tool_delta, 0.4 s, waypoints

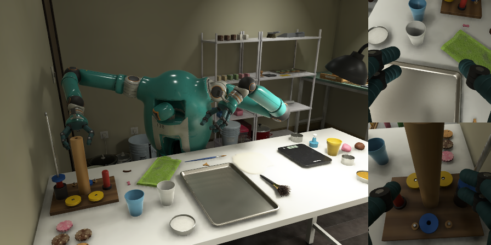R -446 445 1049, 26 51 -82, -95 0 -31, 65, tips 0 -42 146, 12 41 147, -12 40 147. L 90 385 1064, -71 61 -36, -44 1 90, 65, tips 0 42 145, 12 -40 146, -12 -40 146. Base. Camera 652, -1 33 94, 100 3 0

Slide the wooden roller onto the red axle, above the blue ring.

R497497571500501500501t500500500i500500500m500500500 L500500500500500500501t500500500i500500500m500500500 B500500500
